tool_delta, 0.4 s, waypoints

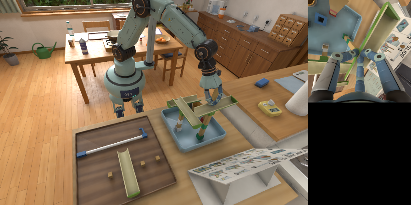R 308 495 526, 32 90 -28, 25 -36 -90, 0, tips 0 -10 146, 6 4 146, -5 5 146. Base. Camera 773, 3 70 72, 100 -5 0

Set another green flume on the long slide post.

R495497507500500500509t500517490i480488485m518487486 B500500500
